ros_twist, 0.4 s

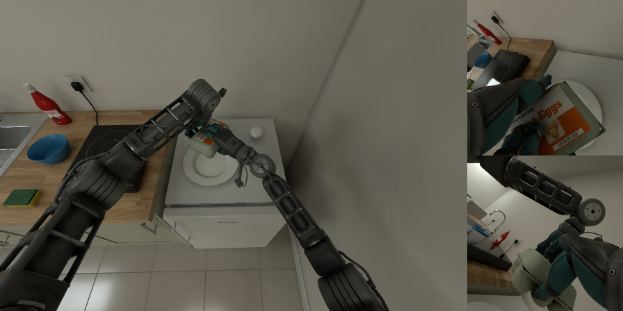R 620 206 247, 40 67 -62, 21 59 78, 61, tips 15 7 124, 21 84 126, 4 83 125, -12 78 122. L 654 238 216, -8 -34 -94, -24 -91 35, 0, tips 64 -96 79, 23 -80 105, 5 -84 111, -14 -78 106. Base. Head 15 55. Camera 230 19 766, 55 15 -82, 26 -97 0

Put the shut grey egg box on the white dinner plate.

right_twist: {linear: {x: 0.048, y: 0.049, z: -0.001}, angular: {x: 0.00, y: 0.00, z: 0.00}}
right_gripper: {position: 0.058}
right_thumb: {thumb_x: 0.000, thumb_y: 0.000, thumb_z: 0.000}
right_index: {index_x: 0.000, index_y: 0.000, index_z: 0.000}
right_middle: {middle_x: 0.000, middle_y: 0.000, middle_z: 0.000}
right_ring: {ring_x: 0.000, ring_y: 0.000, ring_z: 0.000}
left_twist: {linear: {x: 0.048, y: 0.048, z: 0.001}, angular: {x: 0.00, y: 0.00, z: 0.00}}
left_gripper: {position: 0.000}
left_thumb: {thumb_x: 0.000, thumb_y: 0.000, thumb_z: 0.000}
left_index: {index_x: 0.000, index_y: 0.000, index_z: 0.000}
left_middle: {middle_x: 0.000, middle_y: 0.000, middle_z: 0.000}
left_ring: {ring_x: 0.000, ring_y: 0.000, ring_z: 0.000}
cmd_vel: {linear: {x: 0.000, y: 0.000}, angular: {z: 0.000}}
head: {pan: 0.00, tilt: 0.00}
